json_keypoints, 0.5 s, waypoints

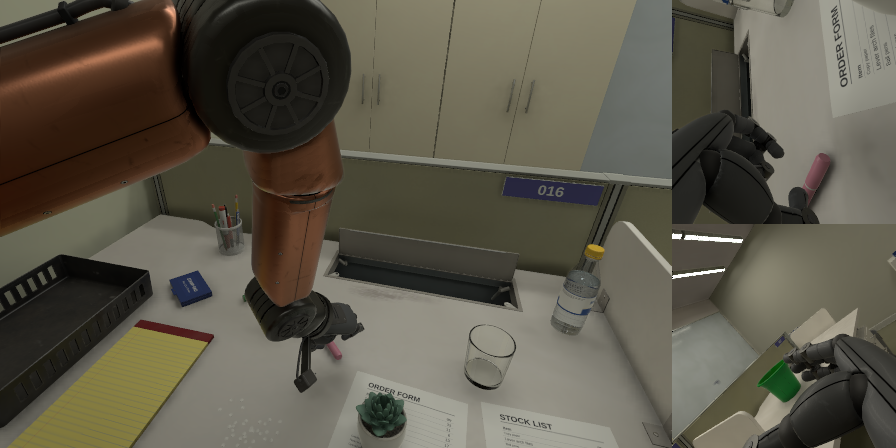R 504 -78 256, 34 93 14, 93 -36 11, 81, tips 13 -10 103, 18 89 104, 3 90 105, -11 90 102. L 365 475 51, -20 37 -91, -89 -45 1, 20, tips 13 -17 90, 14 -61 91, 5 -37 62, -8 -34 55. Camera 370 15 523, 0 88 -47, 100 0 1
{"right": {"points": [463.5, -190.0, 239.6, 457.6, -60.5, 251.0, 551.0, -96.3, 261.7], "thumb": [12.5, -10.3, 103.3], "index": [17.8, 89.0, 104.3], "middle": [3.3, 89.6, 105.3], "ring": [-10.6, 89.9, 102.2]}, "left": {"points": [388.4, 430.2, 159.5, 346.8, 466.1, 51.0, 382.2, 484.0, 50.6], "thumb": [13.3, -16.8, 90.4], "index": [13.7, -61.5, 91.3], "middle": [5.0, -36.7, 62.4], "ring": [-8.4, -33.9, 55.3]}}

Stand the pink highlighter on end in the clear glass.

{"right": {"points": [463.5, -189.9, 239.6, 457.5, -60.5, 250.9, 551.0, -96.2, 261.6]}, "left": {"points": [394.2, 460.5, 104.6, 352.7, 496.3, -4.0, 388.2, 514.3, -4.3], "thumb": [13.3, -16.6, 90.5], "index": [13.7, -61.5, 91.0], "middle": [5.0, -36.7, 62.5], "ring": [-8.4, -33.9, 55.4]}}
